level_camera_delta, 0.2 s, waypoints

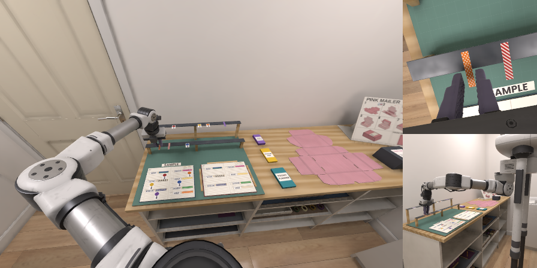R -243 527 558, -1 98 20, 100 -1 9, 17. Base. Camera 1476, 0 63 78, 100 0 0

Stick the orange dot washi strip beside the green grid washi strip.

R500512500501501500497 B500500500
